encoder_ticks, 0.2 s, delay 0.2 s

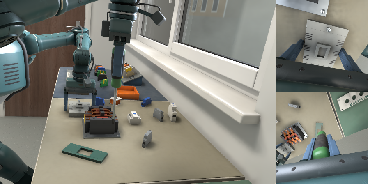R joints 134 46 -105 88 120 -108 -129, 437 -261 271, 0 1 -100, -14 -99 -1, 29. L joints 103 37 -102 127 96 -81 3, 333 104 17, 0 0 -100, -100 -9 0, 96. Torso joints 244. Base. Camera 377 -850 402, 19 94 -29, 98 -16 12
3577,2573,850,3047,3415,818,576,29,3220,2467,886,3489,3138,1131,2083,96,244,0,0,2048

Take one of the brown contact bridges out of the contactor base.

3578,2573,850,3047,3415,817,576,0,3250,2472,920,3485,3189,1101,2074,96,244,0,0,2048
